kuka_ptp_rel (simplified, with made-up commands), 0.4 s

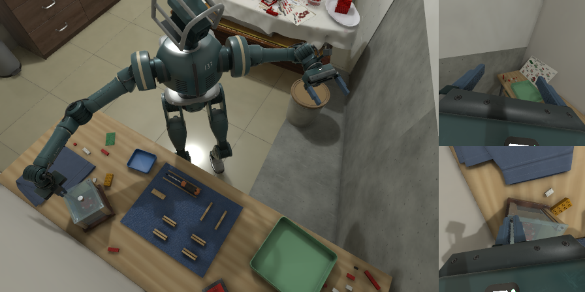R joints 50 69 -35 50 -111 94 109, 412 -667 143, 0 0 -100, -70 72 0, 8. L joints -14 77 57 128 56 -64 -143, 441 451 523, 98 16 -13, 16 -99 1, 110. Torso joints 409. Base. Camera 965 -102 1308, -47 12 -88, 23 97 1

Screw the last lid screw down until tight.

R: PTP_REL {A1 -0.33, A2 0.36, A3 -0.09, A4 0.81, A5 0.21, A6 0.06, A7 -0.79}
R: GRIP(23.4)
L: PTP_REL {A1 0.01, A2 -0.09, A3 0.06, A4 0.00, A5 0.05, A6 -0.02, A7 -0.10}
